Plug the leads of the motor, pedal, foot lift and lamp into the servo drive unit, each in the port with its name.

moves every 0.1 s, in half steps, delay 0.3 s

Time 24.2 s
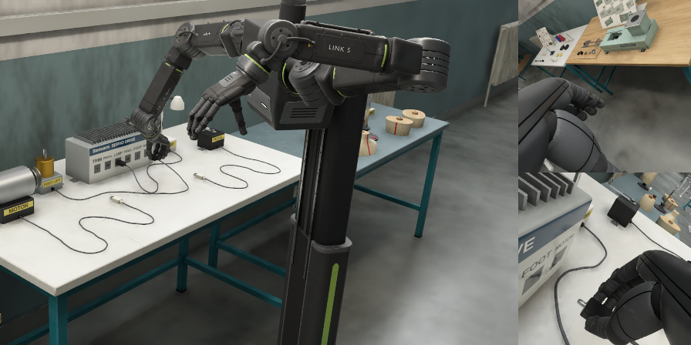C522 R430719811485598514556496583013t513527605i518552606m504552605r490547602l477548592e460614793 L490606556500600500594500534080t513510603i518411604m503410605r489410602l476412586e585571576

R481510515
R473516521500498500500
R469516521
R467514523
R470508523
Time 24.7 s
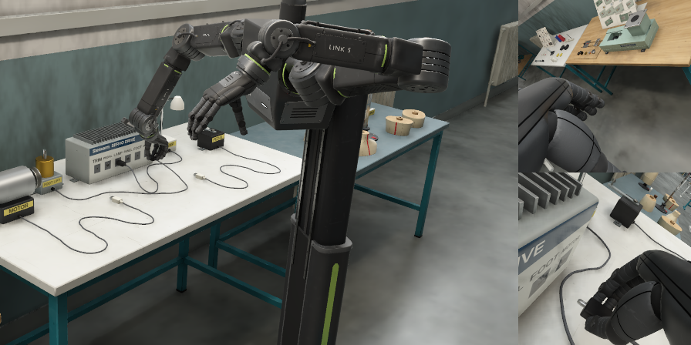C522 R428720813485598514556496583013t513527605i518552606m504552605r490547602l477548592e459615792 L490606557500600500594500534080t513510603i518411604m503410605r489410602l476412586e585571576

R473504521
R478500517499500503500
R483498514
R488498511
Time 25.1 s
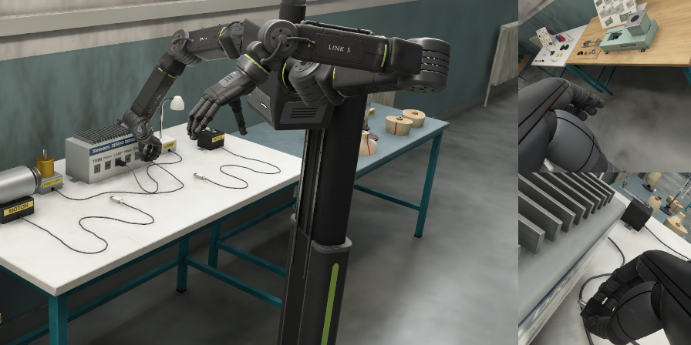C522 R422723817485598514555496583013t513527605i518552606m504552605r490547602l477548592e456619789 L490606557500600500594500534080t513510603i518411604m503410605r489410602l476412586e585571576

hold
R493500505
R495500503
hold
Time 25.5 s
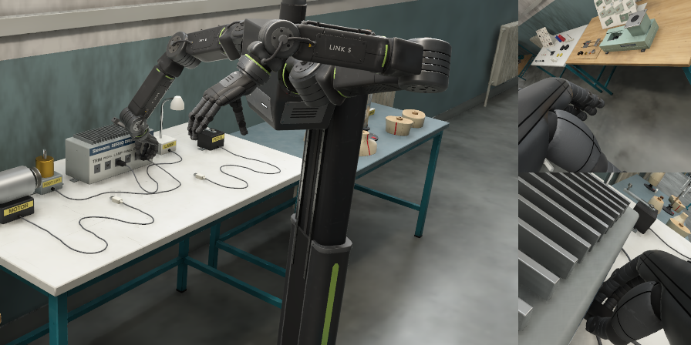C522 R419723819485598514555497583013t512527605i518552606m504552605r490547602l477548592e455620787 L490606556500600500594500534080t513510603i518411604m503410605r489410602l476412586e585571576

hold
hold
R493500505
R489500505
